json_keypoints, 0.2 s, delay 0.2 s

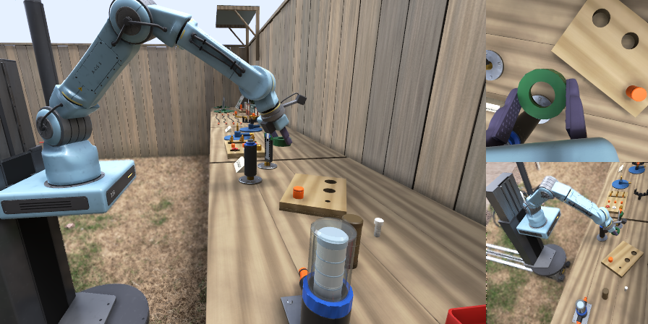R 728 -106 151, 51 19 -84, 36 -93 1, 54. Camera 508 -841 304, 11 95 -28, 99 -12 -1
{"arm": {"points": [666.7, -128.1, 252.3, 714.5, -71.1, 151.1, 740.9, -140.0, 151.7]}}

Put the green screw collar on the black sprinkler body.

{"arm": {"points": [590.0, -113.4, 289.5, 628.3, -52.3, 188.4, 661.9, -107.1, 188.5]}}
